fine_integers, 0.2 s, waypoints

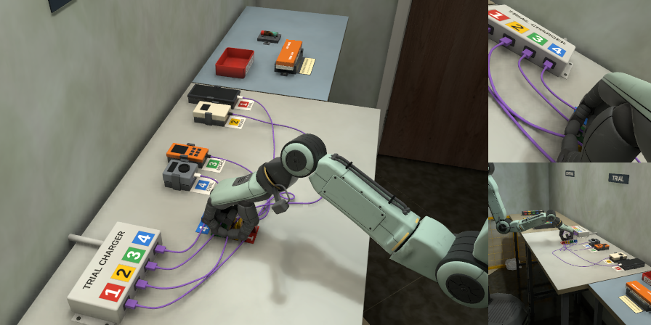R 611 169 857, 0 14 -99, 89 45 7, 0, tips 23 46 129, 25 62 131, 8 52 86, -13 48 76. Base. Camera 84 643 1620, 56 -55 -62, -70 -71 1
61078,16883,85736,-15990,-26100,-1909,0,2259,4618,12902,2549,6165,13051,842,5207,8599,-1332,4849,7601,0,0,0

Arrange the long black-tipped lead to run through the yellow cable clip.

60882,16801,85425,-16029,-26177,-1883,26,2331,5546,12419,2704,5377,12599,842,5207,8199,-1332,4848,7375,9,0,1
